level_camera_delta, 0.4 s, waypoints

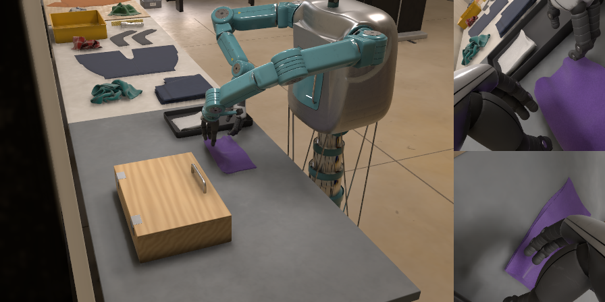R 13 836 1713, -43 87 24, 21 35 -91, 59, tips 15 10 124, 21 85 125, 4 83 126. L -60 822 1572, 0 100 1, 35 1 -94, 36, tips 15 -21 125, 21 -72 126, 4 -72 126. Base. Camera 1736, 0 48 87, 100 0 0

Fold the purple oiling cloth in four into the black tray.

R507484466490496481488t500506500i500495500m500497500 L506500494500500500501t500500500i500500500m500499500
